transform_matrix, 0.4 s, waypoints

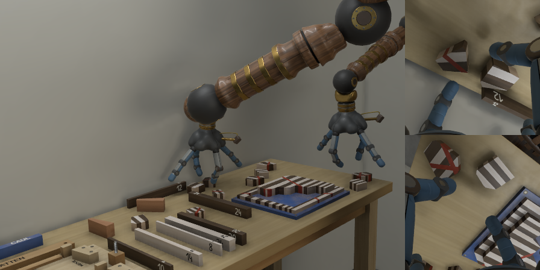R 439 -192 97, -1 -10 -99, 10 99 -10, 68, tips 0 -44 179, 142 0 161, 0 44 179, -146 0 158. L 771 198 50, 9 -1 -100, -99 9 -9, 70, tips 0 45 179, 146 0 158, 0 -45 179, -146 0 158. Base. Camera -682 1307 590, 78 -59 -21, -61 -79 -4
right matrix: -0.994 0.104 -0.012 0.439 0.105 0.989 -0.100 -0.192 0.001 -0.100 -0.995 0.097; gripper: 0.068; thumb: 0.000 -0.044 0.179; index: 0.142 0.000 0.161; middle: 0.000 0.044 0.179; ring: -0.146 0.000 0.158
left matrix: -0.087 -0.992 0.092 0.771 -0.996 0.087 -0.005 0.198 -0.003 -0.092 -0.996 0.050; gripper: 0.070; thumb: 0.000 0.045 0.179; index: 0.146 0.000 0.158; middle: 0.000 -0.045 0.179; ring: -0.146 0.000 0.158
base: 0.000 0.000 0.000

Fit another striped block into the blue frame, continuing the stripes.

right matrix: -0.975 0.202 -0.089 0.443 0.212 0.967 -0.138 -0.268 0.058 -0.153 -0.986 0.073; index: 0.147 0.000 0.157; middle: 0.001 0.044 0.179
left matrix: -0.088 -0.992 0.088 0.771 -0.996 0.087 -0.013 0.198 0.005 -0.089 -0.996 0.051; index: 0.145 0.000 0.158; ring: -0.145 0.000 0.158
